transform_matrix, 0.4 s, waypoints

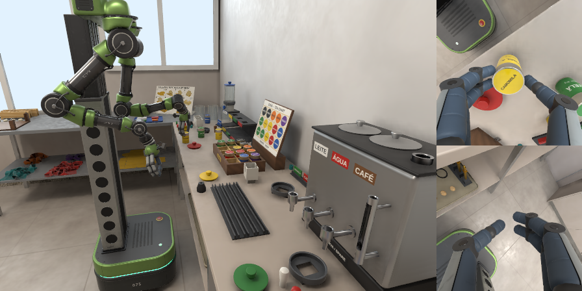R 174 -304 822, 14 -61 -78, -50 -72 48, 12, tips 0 -15 146, 12 14 147, -12 14 147. L 372 233 854, 0 0 -100, 61 79 0, 43, tips 0 30 145, 12 -29 147, -12 -30 147. Base. Camera 202 -1442 1358, 22 92 -34, 97 -23 0
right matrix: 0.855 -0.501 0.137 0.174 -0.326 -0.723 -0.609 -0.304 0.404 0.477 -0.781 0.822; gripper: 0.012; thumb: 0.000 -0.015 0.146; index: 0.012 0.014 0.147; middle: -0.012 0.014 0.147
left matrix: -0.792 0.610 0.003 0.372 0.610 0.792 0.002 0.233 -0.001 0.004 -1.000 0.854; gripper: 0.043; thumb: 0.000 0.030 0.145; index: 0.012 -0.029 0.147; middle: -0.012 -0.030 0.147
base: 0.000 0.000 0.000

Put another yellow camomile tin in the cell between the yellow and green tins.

right matrix: 0.855 -0.500 0.136 0.174 -0.326 -0.723 -0.610 -0.304 0.403 0.477 -0.781 0.822; thumb: 0.000 -0.015 0.145; index: 0.012 0.013 0.147
left matrix: -0.792 0.610 0.003 0.372 0.610 0.792 0.002 0.233 -0.001 0.004 -1.000 0.866; gripper: 0.026; thumb: 0.000 0.017 0.141; index: 0.012 -0.019 0.144; middle: -0.012 -0.019 0.144
